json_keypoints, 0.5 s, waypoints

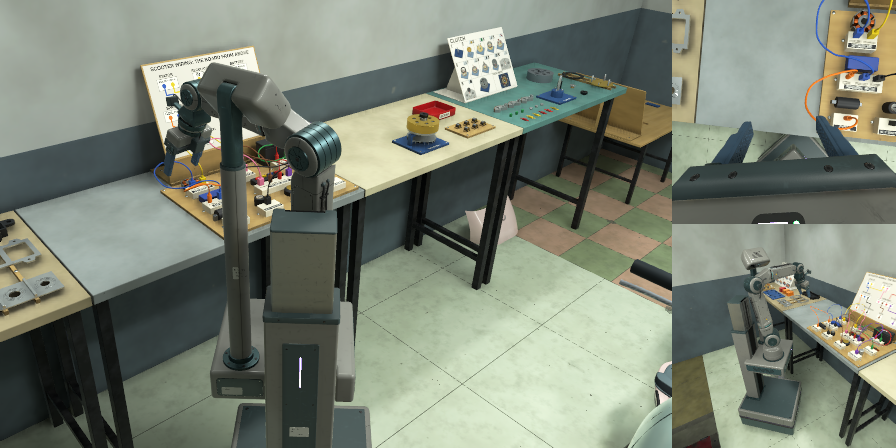R 244 333 1098, 20 30 -93, 79 -61 -2, 80. Base. Camera -1247 -33 1808, 86 -2 -50, 0 -100 4
{"arm": {"points": [220.0, 297.0, 1209.8, 204.5, 363.0, 1099.0, 283.9, 302.4, 1096.7]}, "base": [0.0, 0.0, 0.000]}

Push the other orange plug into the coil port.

{"arm": {"points": [160.5, 407.0, 1216.2, 140.7, 463.1, 1100.7, 214.0, 395.3, 1098.4]}, "base": [0.3, 0.0, 0.000]}
